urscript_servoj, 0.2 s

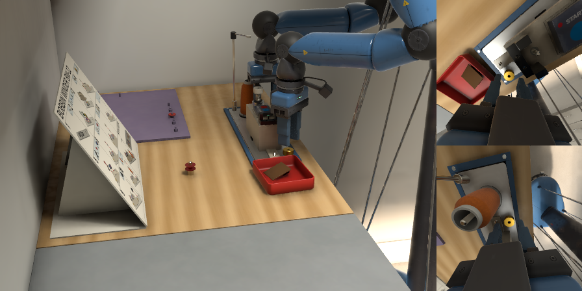R joints -39 3 88 0 -91 89, 370 18 878, 0 0 -100, -76 -64 0, 36. L joints -8 -34 118 0 -83 2, 219 196 878, 0 0 -100, -11 -99 0, 36. Torso joints 831. Base. Camera -351 1471 1480, 47 -78 -41, -86 -51 -3
servoj([-0.6788, 0.0502, 1.5323, -0.0014, -1.5837, 1.5487]) # right
rq_move(156) # right
servoj([-0.1417, -0.5924, 2.0527, -0.0014, -1.4571, 0.0298]) # left
rq_move(157) # left
set_torso([0.831])
set_base([0.000, 0.000, 0.0000])

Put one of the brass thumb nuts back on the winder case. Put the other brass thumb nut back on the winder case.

servoj([-0.6815, 0.0560, 1.4778, -0.0015, -1.5339, 1.5513]) # right
servoj([-0.1417, -0.5830, 1.9996, -0.0013, -1.4129, 0.0291]) # left
set_base([0.000, 0.000, -0.0003])
